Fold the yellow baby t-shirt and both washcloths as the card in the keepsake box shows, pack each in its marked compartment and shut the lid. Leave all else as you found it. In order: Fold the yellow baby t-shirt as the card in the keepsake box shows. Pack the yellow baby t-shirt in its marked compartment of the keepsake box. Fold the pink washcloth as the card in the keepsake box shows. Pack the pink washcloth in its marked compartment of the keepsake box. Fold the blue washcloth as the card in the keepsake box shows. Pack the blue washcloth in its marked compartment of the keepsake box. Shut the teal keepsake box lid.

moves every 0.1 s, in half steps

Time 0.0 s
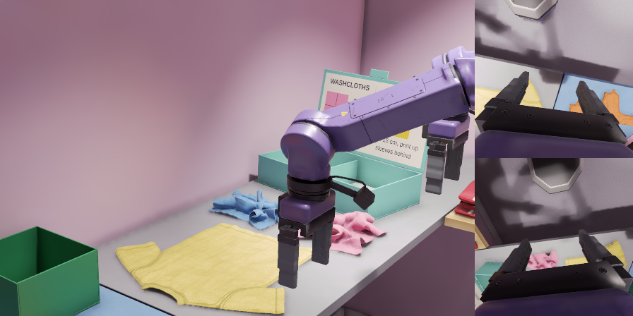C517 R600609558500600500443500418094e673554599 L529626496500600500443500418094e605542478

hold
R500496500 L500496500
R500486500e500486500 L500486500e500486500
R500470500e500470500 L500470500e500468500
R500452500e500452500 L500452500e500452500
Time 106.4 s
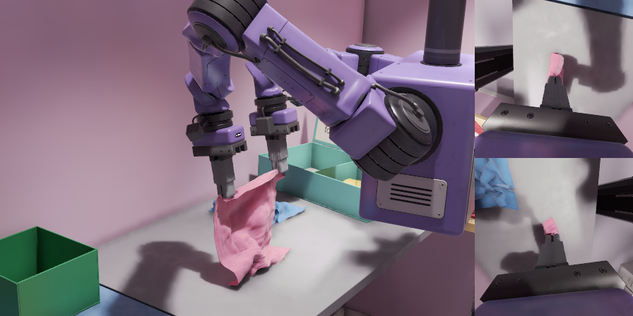C517 R524618599517598488581479445003e577567662 L496618559517598488420521556002e497524490

R454552534493500492500 L454552534495500491500
R454552534496500493500 L452552534496500493500
R454552534496500495500e481534487 L454552532
R454552532e481538485 L454552532
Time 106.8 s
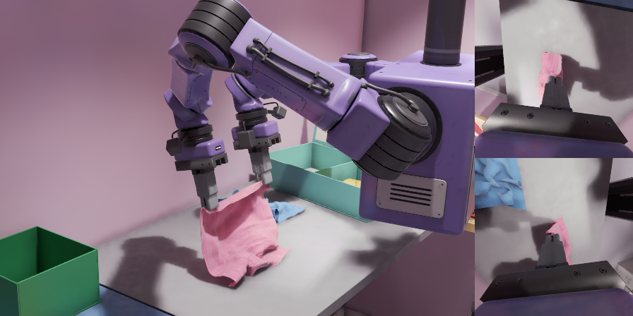C517 R516626605522597486580474445003e574572660 L488626564521597485421526555002e493532499

R454552532 L454554532500500500500
R454552532 L454554534
R454554534 L454554534
R454554534 L454554532
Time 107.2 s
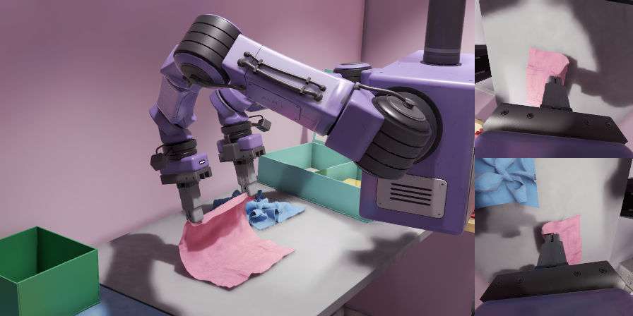C517 R508635610522596485580474446003e571578657 L480635570522596485421526555002e490540507

R454554534 L454554532
R454554534e478532478 L452554532
R452554534503500503500e477532476 L452554534501500504500
R452556534504500505500e479534475 L452556534504500505500
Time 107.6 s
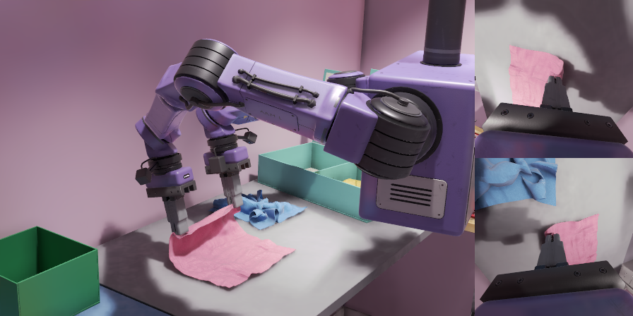C517 R501643615522597485580474446003e567582654 L473643574522597485421526555002e490550514

R452556534504500507500 L452556534504500507500
R452554534504502507500 L450554535504500507500
R448548536507500510500 L449548537507500510500
R447542538508500512500 L447542538508500512500
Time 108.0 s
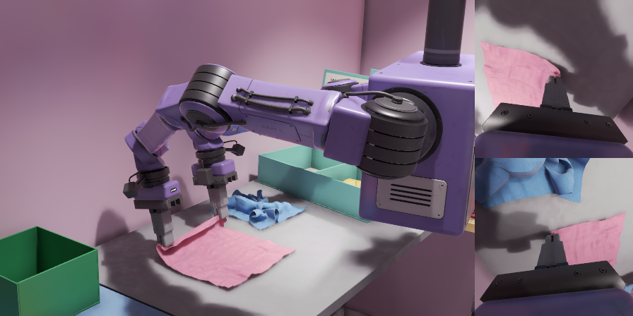C517 R492653621518598488580479445003e563587649 L464653581517598488420521556002e491561521

R452532534508500512500 L452532534508500512500
R462520527508500512500e486512483 L461520527508500512500
R476510516 L474510517
hold
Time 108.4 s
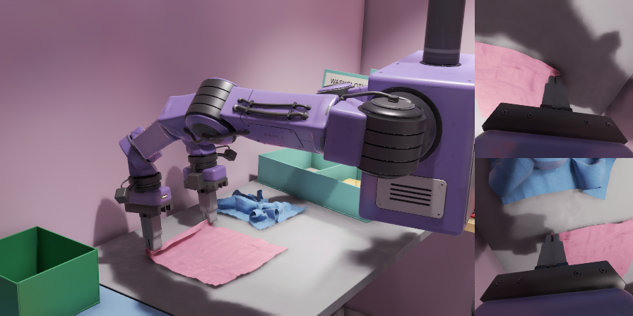C517 R486657625513599492581485444003e561589646 L458657585512599491419515557002e493567525

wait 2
L500500500
hold
R502492499501500502500 L502494499501500502500
R505482496504500505500 L505484496504500505500
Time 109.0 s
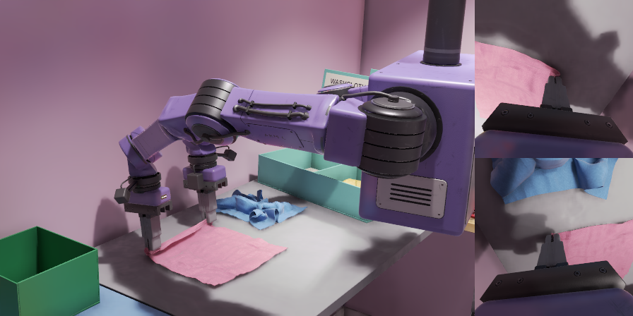C517 R486657626511599492582486444003e561589646 L458657585511599492419514557002e493567525

R510468491507502508500 L510468491507500508500
R518454486510502511500 L517456486510500511500e478430452
R526448477511502513500 L522450478511500513500
R533448472511502513500e534480535 L530450476513502513500
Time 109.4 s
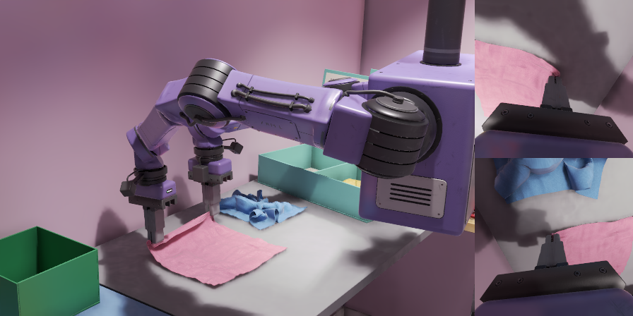C517 R488650624505600497582494443003e565585651 L460651583505600497418506557002e490557519

R538454469511502513500e533482531 L534452470513502513500
R541458466511502513500e533482529 L538458467511502513500
R543464465511502513500e529480526 L541466464511502513500
R547470462511502513500e528484522 L545472462511502513500
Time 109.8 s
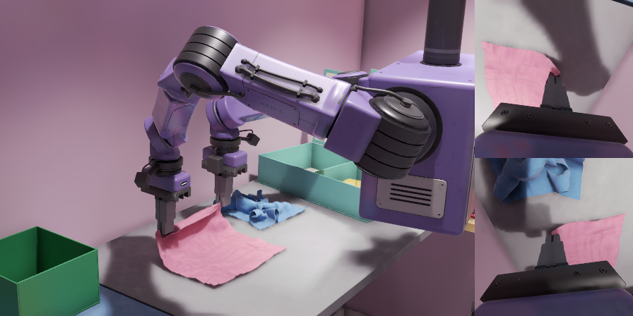C517 R495643618497600503581504442003e570582656 L466644578497600503419496558002e490544509

R550478459510500511500e525490517 L547480462510502511500
R551486456510500511500 L548488459510502511500
R551496456510500511500 L548496459510500511500
R552500458511502513500 L548500459511500513500
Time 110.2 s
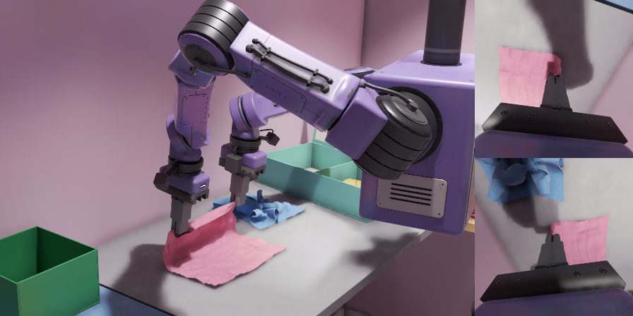C517 R503640612489599509580514442003e574580659 L473641572490599510420486558002e493533503

R552508458511502513500e513502506 L548506459511502513500
R550514459511502513500e507508502 L548514459511502513500
R548522459510502511500e504514501 L545522462511502513500
R547530462511502513500e501518496 L543528463511502513500
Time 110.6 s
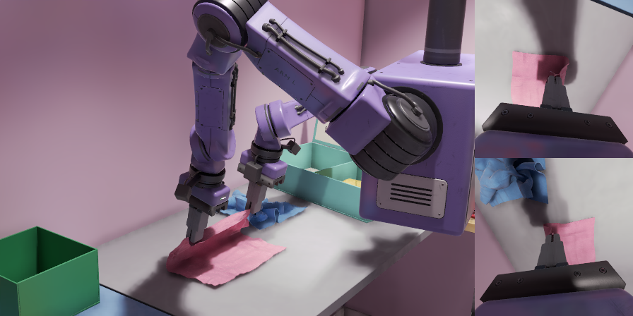C517 R511642605482597515578524442003e576581660 L481643566482597516422476558002e499525504

R543536465511500513500e500522494 L539534464509502514500
R540542468511500513500e497526490 L539540464508502512500
R536548469511502513500e494530487 L536548469508502512500e474532498
R531554473511502513500e493534485 L530552476513502513500e441560468
